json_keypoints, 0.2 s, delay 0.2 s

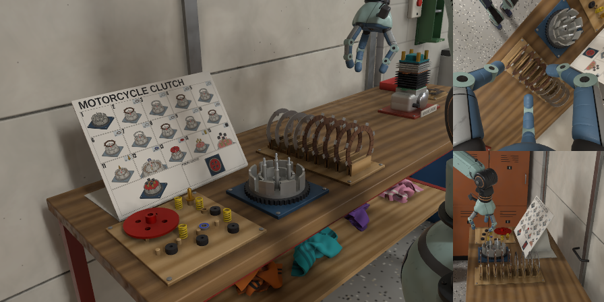R 364 -246 1129, -2 32 -95, 97 24 7, 69, tips 0 -49 146, 34 19 147, -34 19 147. Base. Camera -214 694 1334, 72 -59 -37, -65 -75 -6
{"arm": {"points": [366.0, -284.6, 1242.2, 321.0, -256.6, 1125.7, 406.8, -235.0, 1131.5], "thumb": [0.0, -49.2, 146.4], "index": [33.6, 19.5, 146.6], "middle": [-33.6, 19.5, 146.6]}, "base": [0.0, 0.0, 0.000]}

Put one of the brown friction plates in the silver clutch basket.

{"arm": {"points": [365.0, -298.3, 1222.8, 338.5, -252.6, 1111.7, 392.9, -253.5, 1111.7], "thumb": [0.0, -30.0, 146.5], "index": [17.7, 10.0, 146.7], "middle": [-17.8, 10.0, 146.7]}}
